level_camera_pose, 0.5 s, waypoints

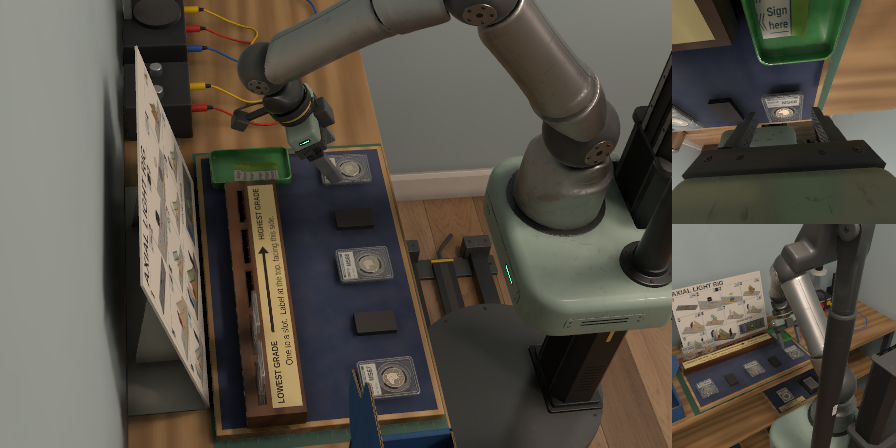R 73 1160 1119, 49 87 7, -14 0 99, 78. Camera 2043, 5 76 64, 100 -7 0
R518790530549587507486500599078

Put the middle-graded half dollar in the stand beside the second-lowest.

R518796530
